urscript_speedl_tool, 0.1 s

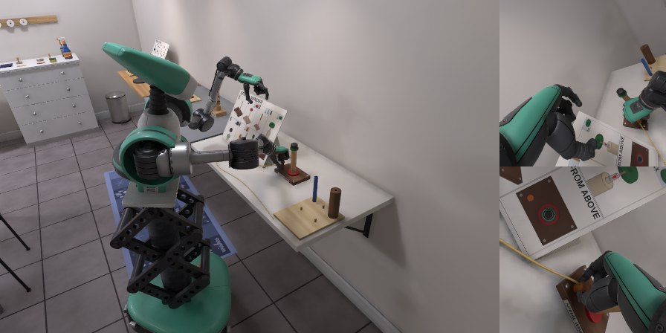R 118 804 1322, 30 95 -2, 51 -14 85, 1, tips 9 36 123, 15 61 125, 7 45 63, -10 43 56, -22 42 51. L 21 508 1424, 32 95 -5, -89 31 32, 43, tips 15 -7 120, 15 -87 121, 6 -43 75, -10 -40 66, -21 -39 60. Base. Camera 840, -2 52 86, 100 4 0

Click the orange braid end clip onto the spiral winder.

speedl(in_tool([0.000, 0.000, 0.000, 0.00, 0.00, 0.00]), a=5) # right
rq_move(255) # right
set_thumb([0.000, 0.000, 0.000]) # right
set_index([0.000, 0.000, 0.000]) # right
set_middle([0.000, 0.000, 0.000]) # right
set_ring([0.000, 0.000, 0.000]) # right
set_little([0.000, 0.000, 0.000]) # right
speedl(in_tool([0.000, 0.000, 0.000, 0.00, 0.00, 0.00]), a=5) # left
rq_move(138) # left
set_thumb([0.000, 0.000, 0.000]) # left
set_index([0.000, 0.000, 0.000]) # left
set_middle([0.000, 0.000, 0.000]) # left
set_ring([0.000, 0.000, 0.000]) # left
set_little([0.000, 0.000, 0.000]) # left
set_base([0.000, 0.000, 0.00])
